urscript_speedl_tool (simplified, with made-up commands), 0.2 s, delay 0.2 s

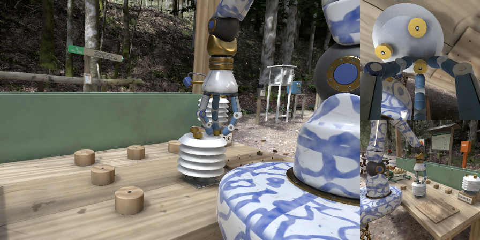R 100 124 657, 0 100 1, 85 -1 53, 29, tips 0 -23 146, 19 12 147, -19 11 146. Camera 266, 1 16 99, 100 -4 0

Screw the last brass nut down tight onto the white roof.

speedl(in_tool([0.000, 0.000, 0.000, 0.02, 0.00, -2.00]), a=5)
rq_move(203)
set_thumb([0.000, 0.000, 0.000])
set_index([0.000, 0.000, 0.000])
set_middle([0.000, 0.000, 0.000])
